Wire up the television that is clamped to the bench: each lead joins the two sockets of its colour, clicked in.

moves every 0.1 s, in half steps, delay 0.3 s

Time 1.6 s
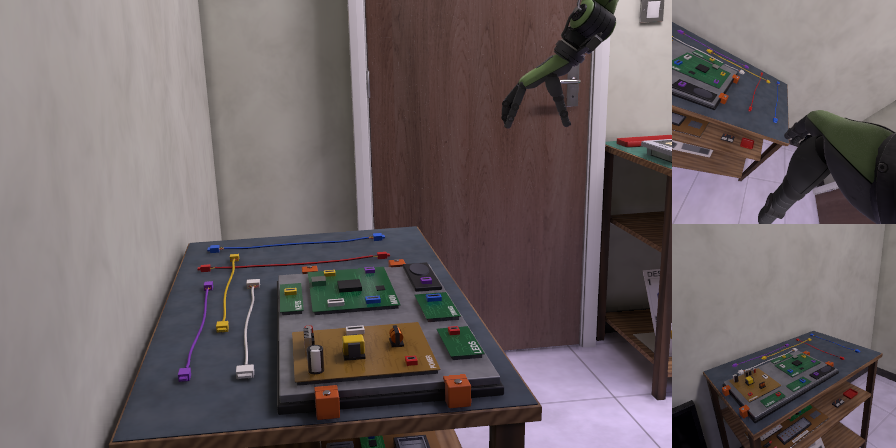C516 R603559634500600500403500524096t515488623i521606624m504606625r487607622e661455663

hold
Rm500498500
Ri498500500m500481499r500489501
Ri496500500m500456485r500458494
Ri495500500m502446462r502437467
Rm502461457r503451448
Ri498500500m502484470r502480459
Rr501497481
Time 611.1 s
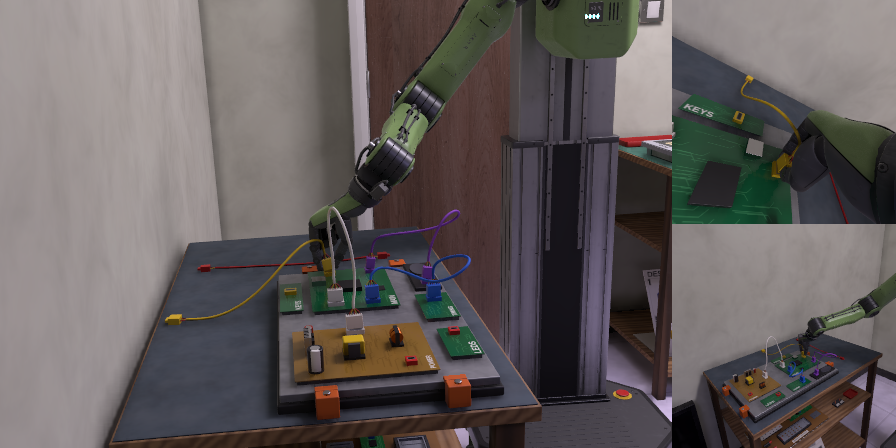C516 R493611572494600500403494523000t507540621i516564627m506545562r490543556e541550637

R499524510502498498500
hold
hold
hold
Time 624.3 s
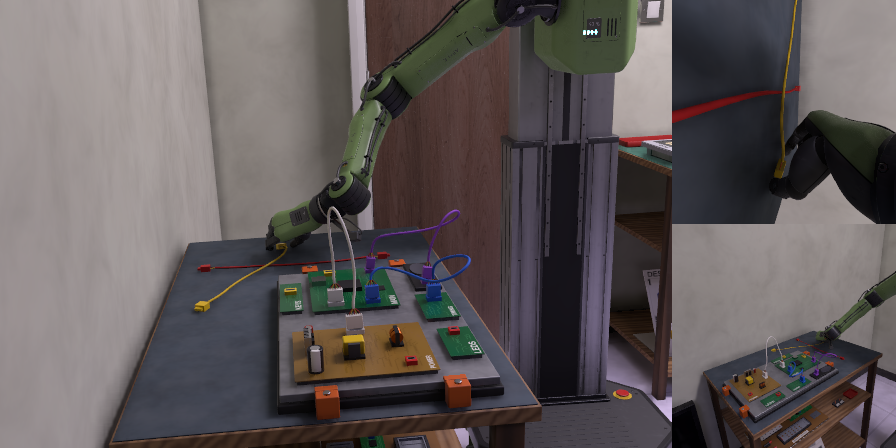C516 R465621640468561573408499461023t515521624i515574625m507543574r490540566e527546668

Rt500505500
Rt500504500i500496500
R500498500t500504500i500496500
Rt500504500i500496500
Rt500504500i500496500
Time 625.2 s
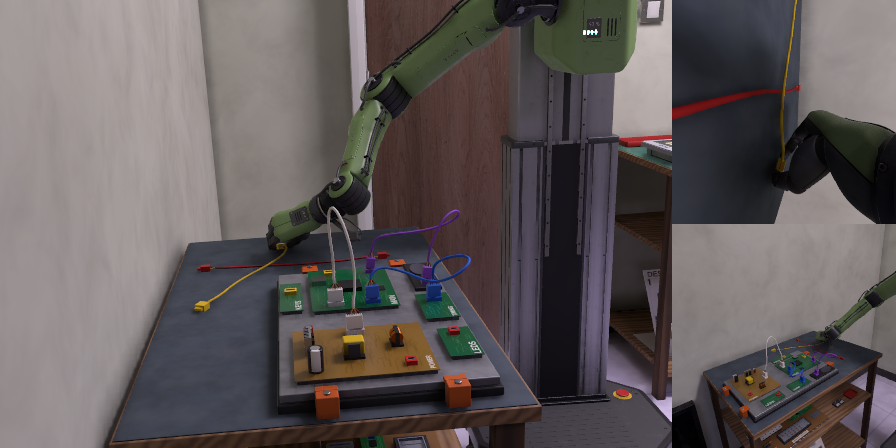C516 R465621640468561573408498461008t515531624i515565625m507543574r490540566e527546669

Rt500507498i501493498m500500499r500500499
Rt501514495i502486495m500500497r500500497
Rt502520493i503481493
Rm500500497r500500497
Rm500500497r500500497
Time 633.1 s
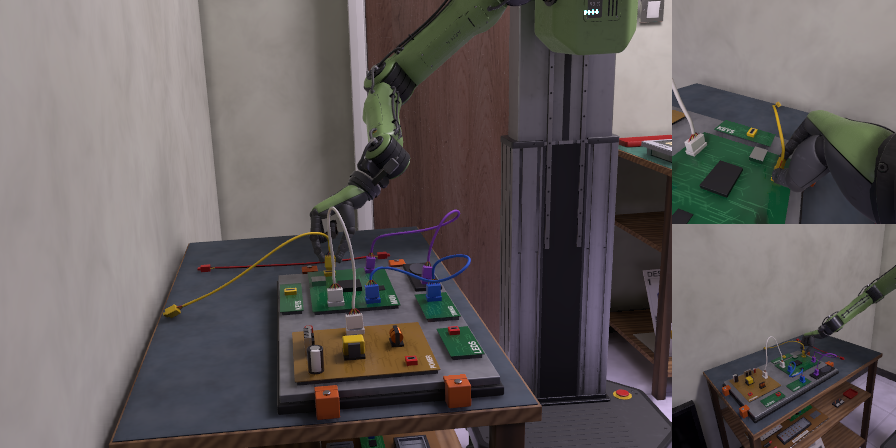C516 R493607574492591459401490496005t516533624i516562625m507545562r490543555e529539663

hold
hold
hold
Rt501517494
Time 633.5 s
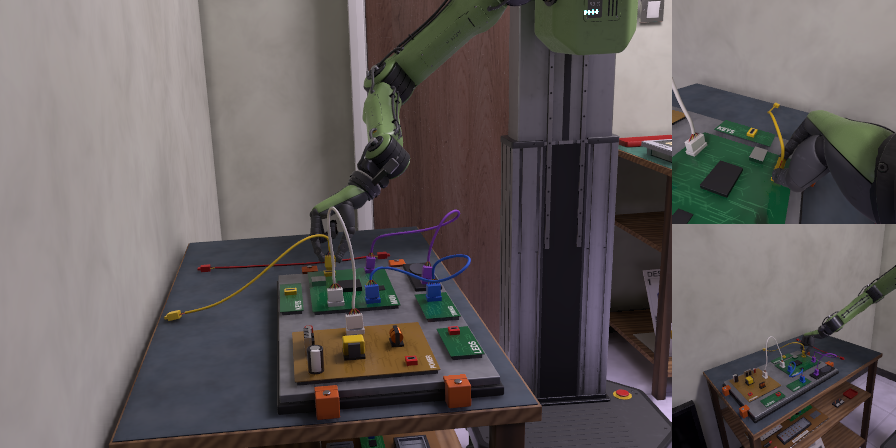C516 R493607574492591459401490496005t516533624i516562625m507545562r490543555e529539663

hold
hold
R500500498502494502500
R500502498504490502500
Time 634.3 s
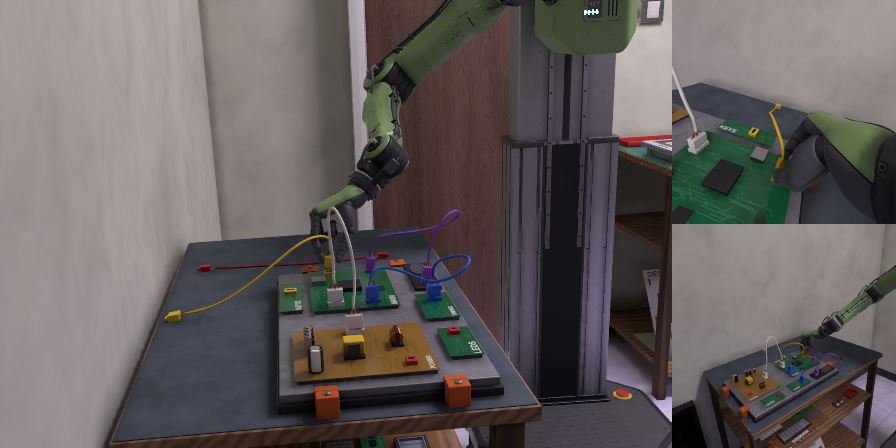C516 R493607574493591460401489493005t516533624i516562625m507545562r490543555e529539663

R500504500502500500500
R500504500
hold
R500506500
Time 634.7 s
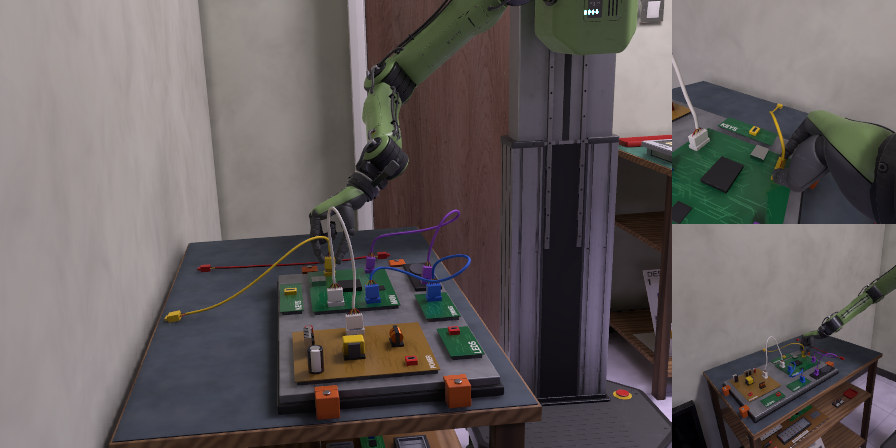C516 R493608574493592461401489491005t516534624i516562625m507545562r490543555e529539663

hold
hold
hold
hold
R500504500506500503500t501515495i503484494
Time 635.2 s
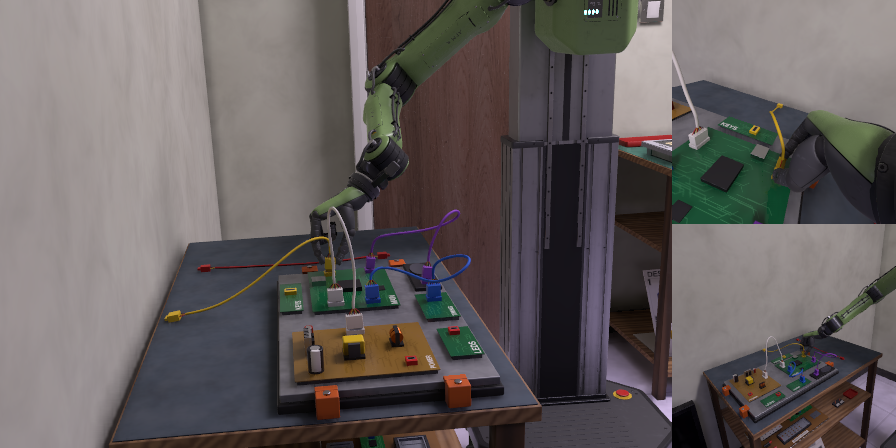C516 R493608574493592462401489491005t516534624i516562625m507545562r490543555e529540663

R500504498511502505500t500514496i502485495
R500504496515504506500
R502504496519504506500t500514496
R500502498520504504500i502486495
R500502498520504504500
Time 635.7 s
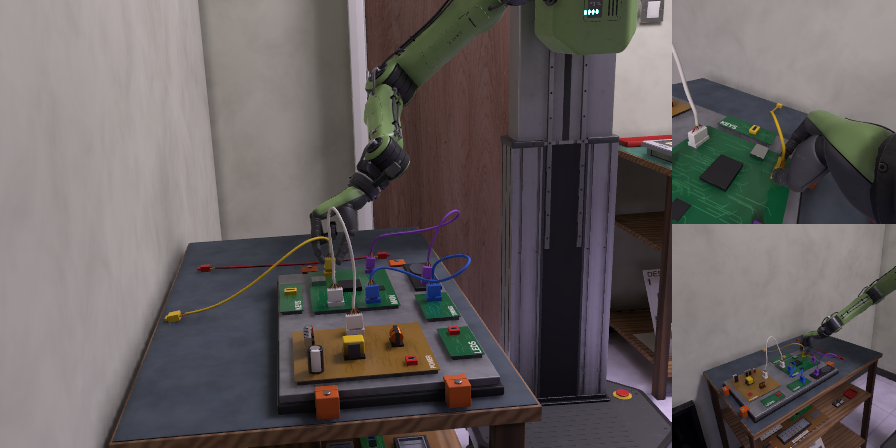C516 R493608573491594466401487491005t516533624i516562625m507545562r490543555e531541661

R500504498520504502500
R500504500518502502500i502487496
R500504502512502501500
hold
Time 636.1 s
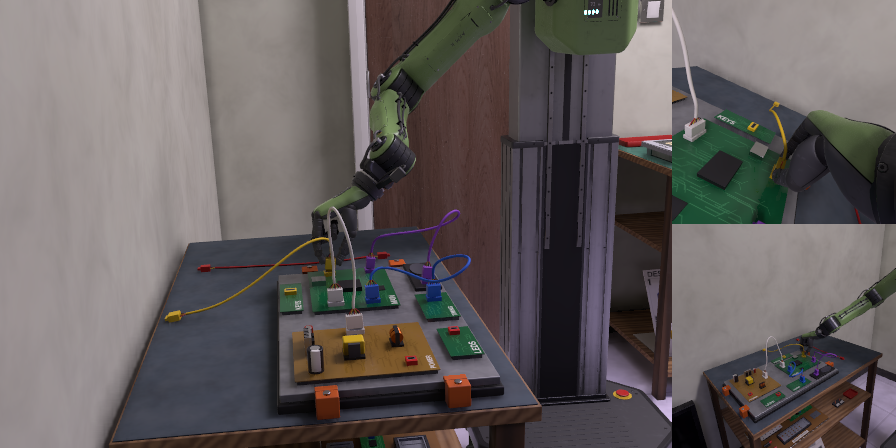C516 R494608573488597477401486491005t516533624i515561625m507545562r490543555e533544657

hold
Rt501516494i503483494r500500501
R500506504502500500500t501523491i504477491
R500508504502498500500t501524490i504476490
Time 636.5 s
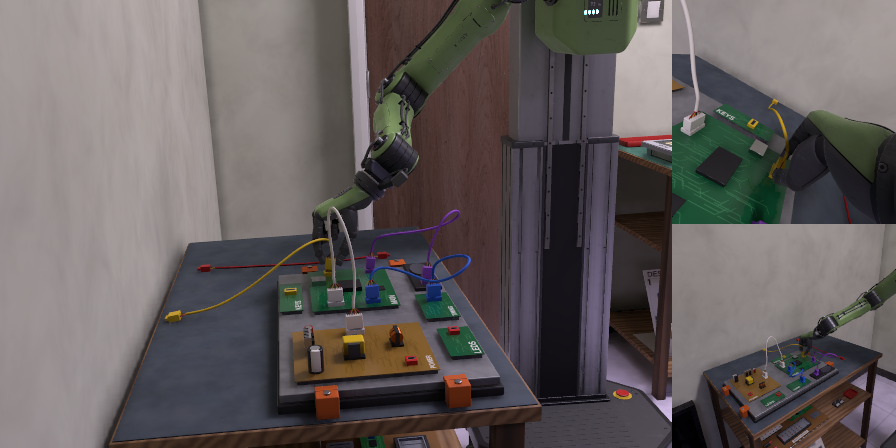C516 R494608573487598485401486491005t516533624i515562625m507545562r490543555e534545654

R499508506502498500500i505475489
R497510506502500500500
R497510506502504498500
R499512506
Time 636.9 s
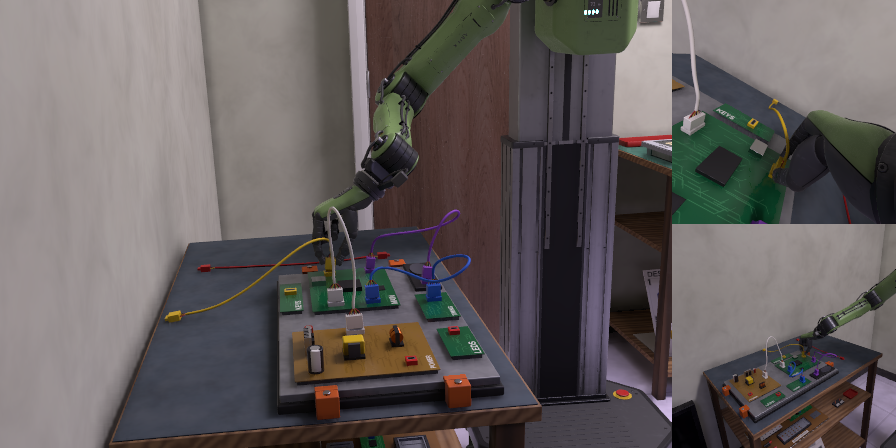C516 R494608573487598486402485490004t516534624i516562625m507545562r490543556e534545654

R497512506504500498500
hold
hold
hold
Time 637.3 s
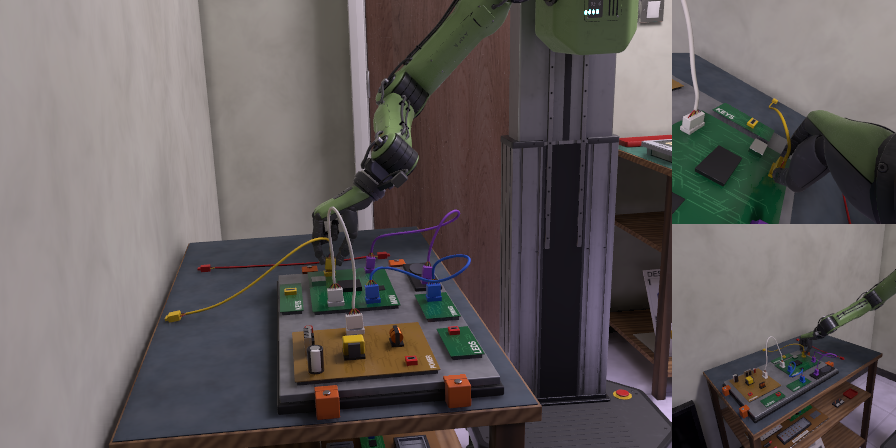C516 R494608573487598486401486491004t516534624i515562625m507545562r490543556e535546654

R497512506t502529487i506469485
Rt502531486i506468484
R495514506502498500500
R495514506502496500500i506468484r500500499
R497516508502502498500
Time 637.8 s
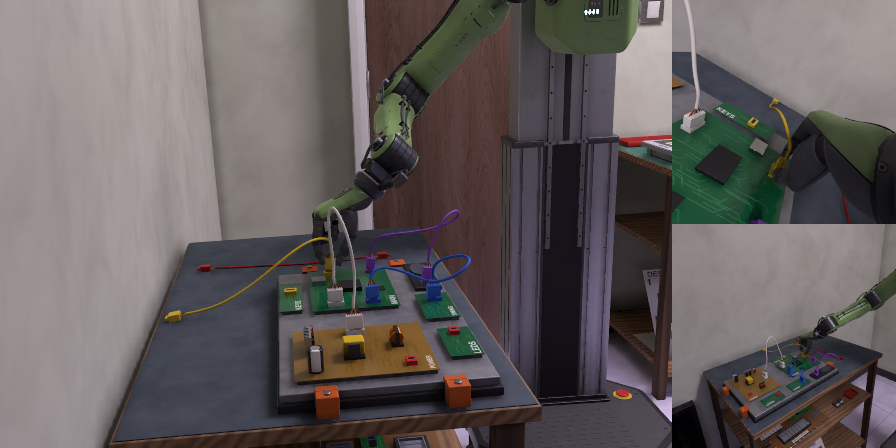C516 R494608573487598487402486490004t516534624i516562625m507545562r490543556e535546654

R497516508502508496500
R497518508504506498500
R497518508504500498500
hold
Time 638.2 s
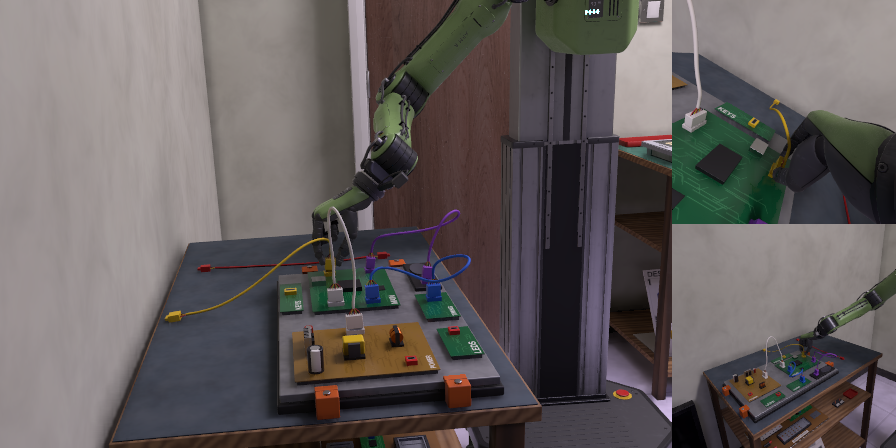C516 R494609573487598486402486490004t516534624i516562625m507545562r490543555e535546653

hold
hold
hold
R495518507t502533485i507466483
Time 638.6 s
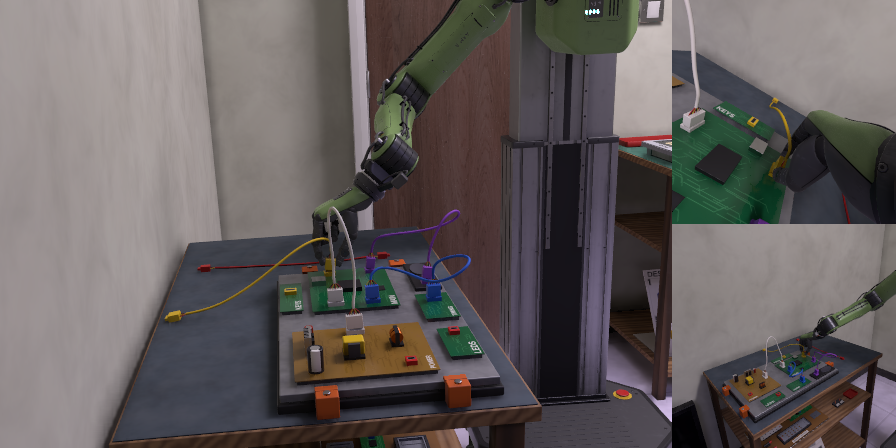C516 R494609573487598487401486491004t516535624i516562625m507545562r490543555e535546653

R493518507502502498500t502534483i507465481
R493518505502506498500t504535482i507465482
R496510502502506498500
R498510502502500500500t505536482
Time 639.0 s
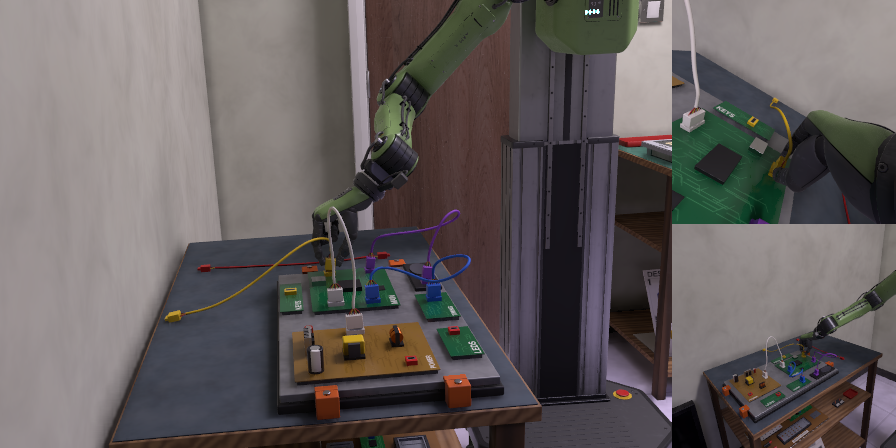C516 R493609574487598487401486491004t516534624i515561625m507545562r490543555e535546653

R498510502502492500500
R496510502500496500500
R496512502500504498500
hold
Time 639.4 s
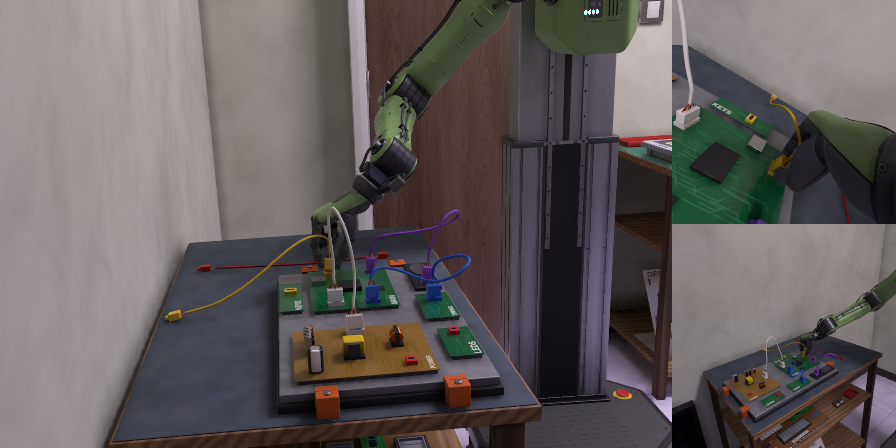C516 R493610574488599488401487493004t515535624i516562625m507545562r490543555e536547653

R496512502502500498500
hold
hold
hold
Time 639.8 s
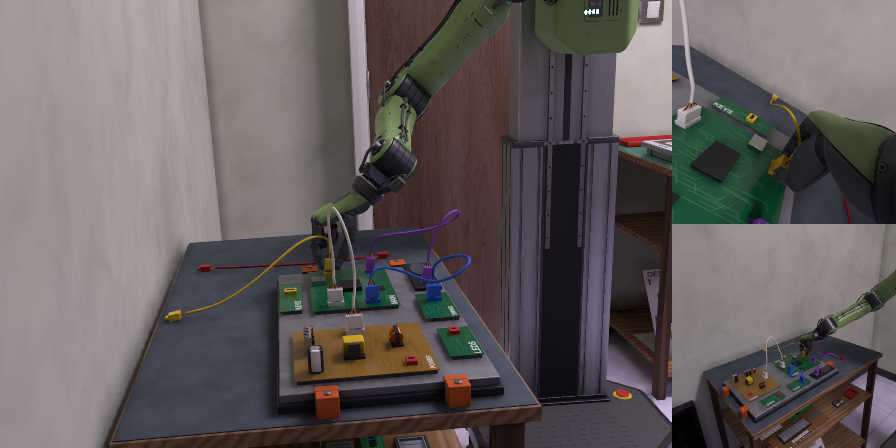C516 R493611574488599488401487492004t515535623i516562625m507545562r490543555e536547652

R496512502504500498500
R496510502506502499500
R496510500508504499500
R496510498510504497500
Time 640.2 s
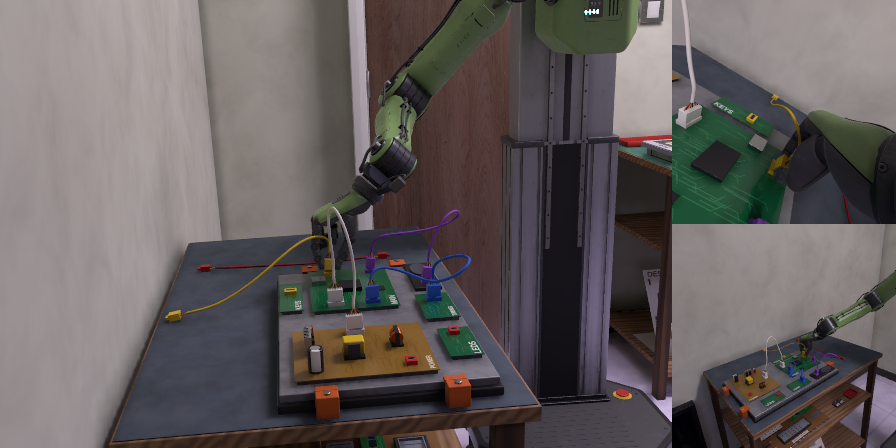C516 R493611574488599488401487492004t515535623i516562625m507545562r490543555e536547652

R496510498512504497500
R496510496514504498500
R496510496514502498500
R496510498512502497500
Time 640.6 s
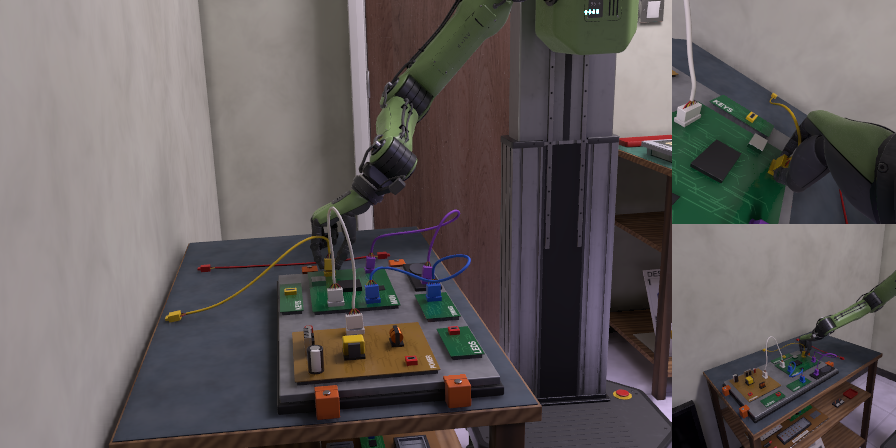C516 R493611574488599494401488493004t515535623i516562625m507545562r490543555e537548649

hold
hold
hold
R498510502502502498500t507538480i508462479
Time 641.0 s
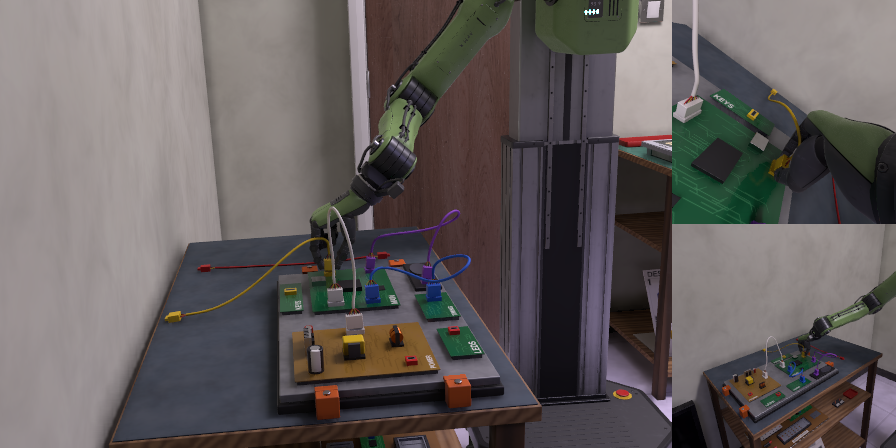C516 R493611573490599502401490494004t514535623i516562625m507545562r490543555e538548645

R498512500502504498500t507539479i508462478
R498512502502504498500i508461478
R498514502502504498500
R498514504502504498500
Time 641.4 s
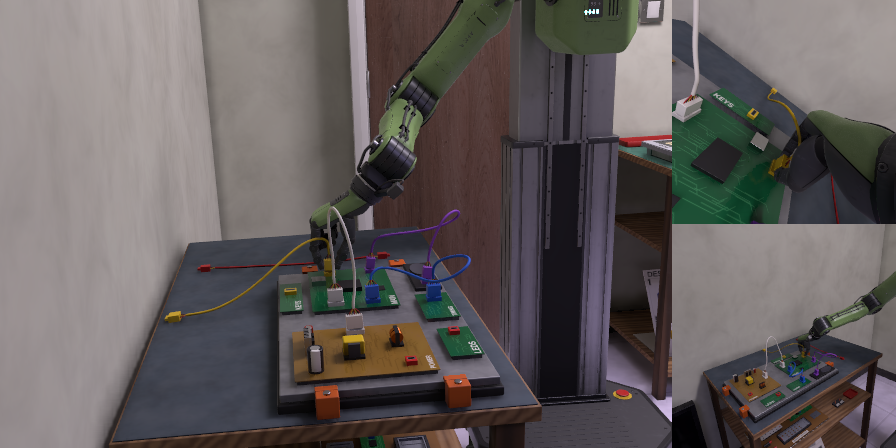C516 R493611573490599503401491494004t514535623i515562625m507545562r490543555e539548643

R498516504502506496500
hold
R498518504
R497518506502502498500
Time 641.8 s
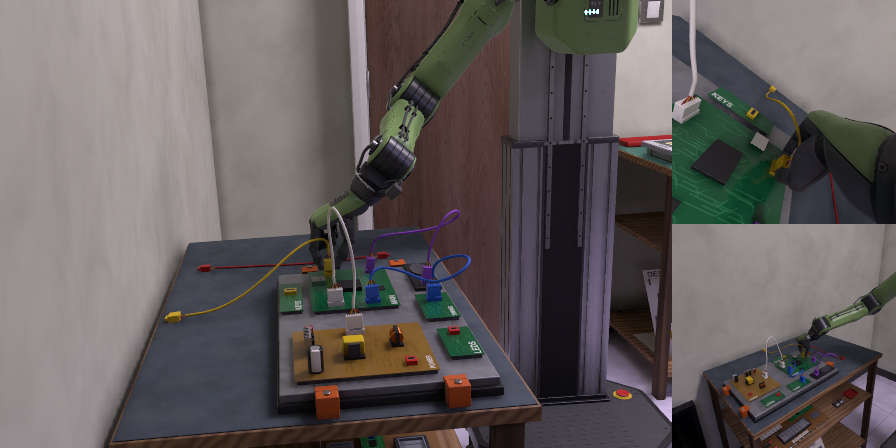C516 R493611573491600504400491497003t513535623i516562625m507545562r490543555e539548642

hold
hold
R500518504502502498500
R500518504502504496500
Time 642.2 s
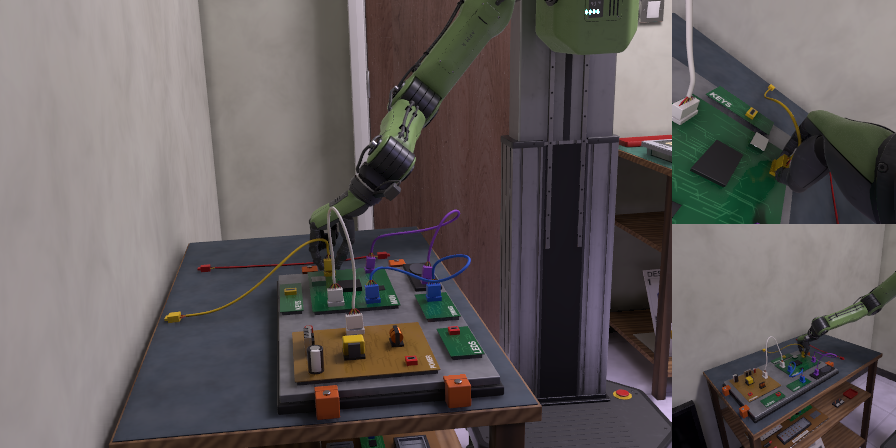C516 R493611573492600505400492499003t512535623i516562625m507545562r490543555e540548641

R499520506502506496500
R501520506502506496500
R501522506
R501524506502504496500
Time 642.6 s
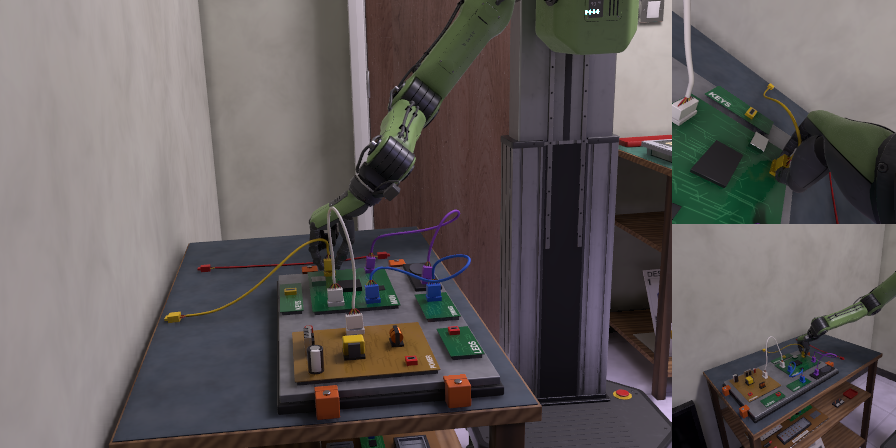C516 R493611573493600506400493501003t512536623i516562625m507545562r490543555e540548640

hold
hold
R501524508
hold
